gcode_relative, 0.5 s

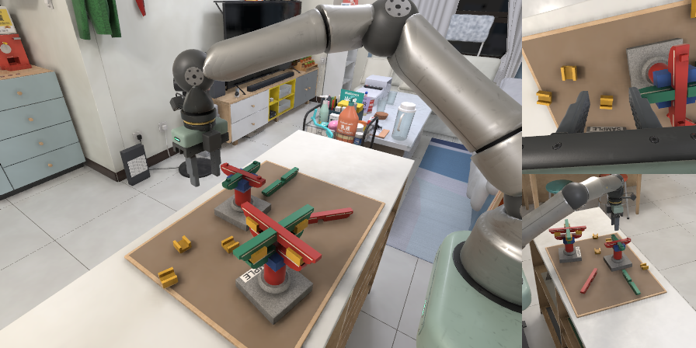R 618 148 937, 0 0 -100, -13 -99 0, 48. Camera 207 535 1283, 48 -70 -53, -82 -57 1

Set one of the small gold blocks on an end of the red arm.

G91 G1 X3.8 Y68.2 Z-39.9 A-0.2 B-0.1 C-4.4 S48.3
